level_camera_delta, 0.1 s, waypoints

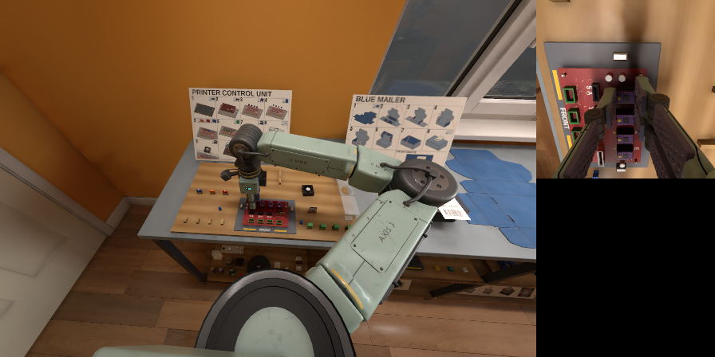R -52 513 357, 0 100 0, 6 0 100, 20. Base. Head 4 48. Camera 568, 0 74 67, 100 0 0

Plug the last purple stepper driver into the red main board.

R500498500500500500480 B500500500 E502500
